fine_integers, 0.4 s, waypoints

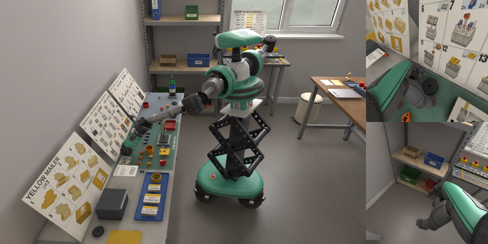R 481 -400 321, 30 24 -92, 62 -78 0, 43, tips 15 7 124, 15 86 125, 6 44 74, -10 40 66, -21 39 60. L 363 720 23, 34 1 -94, 3 -100 0, 42, tips 15 -7 124, 15 -86 126, 6 -44 74, -10 -40 66, -21 -39 59. Base. Camera -600 1348 942, 53 -65 -55, -78 -63 -1
48061,-40041,32118,-27909,-9768,-5628,4251,1536,730,12438,1489,8589,12550,641,4375,7394,-1010,4000,6617,-2114,3887,5968,36269,71964,2329,-30881,-466,-5353,4220,1513,-748,12418,1492,-8568,12562,626,-4367,7385,-999,-4035,6589,-2114,-3899,5943,0,0,0

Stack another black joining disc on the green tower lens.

48022,-40070,32135,-27918,-9741,-5642,4224,1536,721,12439,1493,8554,12548,643,4383,7349,-1016,3994,6612,-2154,3879,5968,36263,71926,1315,-30866,-476,-5366,4214,1516,-805,12419,1494,-8563,12561,628,-4368,7395,-997,-4078,6571,-2082,-3897,5941,-3,-6,-5
